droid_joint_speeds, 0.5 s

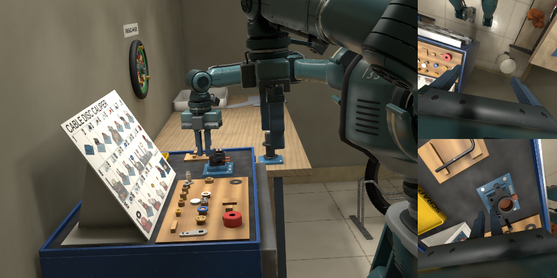R joints 87 70 -87 94 89 -90 -49, 454 -411 63, 0 0 -100, -96 29 0, 13. L joints 132 51 -98 120 -55 98 -110, 326 183 263, 0 0 -100, 0 100 0, 110. Torso joints 463. Base. Camera 419 954 466, 1 -97 -26, -100 1 -8

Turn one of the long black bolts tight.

[0.03, -0.06, 0.03, 0.00, 0.01, -0.05, 0.07, 0.88, 0.00, 0.00, 0.00, 0.00, 0.00, 0.00, 0.00, 0.00, 0.000, 0.000, 0.000, 0.000]
